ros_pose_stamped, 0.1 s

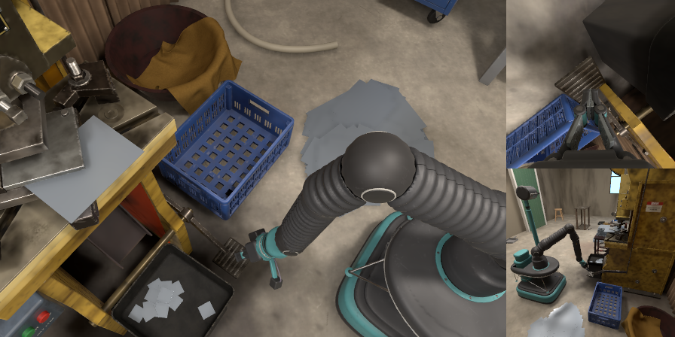R 541 269 225, 44 25 -87, 39 82 43, 0. Camera 374 524 1332, 24 -40 -89, -81 -58 4
pose: {position: {x: 0.5410, y: 0.2688, z: 0.2250}, orientation: {x: 0.244, y: 0.934, z: 0.180, w: 0.186}}
gripper: {position: 0.0000}

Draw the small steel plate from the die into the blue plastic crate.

pose: {position: {x: 0.5393, y: 0.2723, z: 0.2915}, orientation: {x: 0.262, y: 0.920, z: 0.203, w: 0.209}}
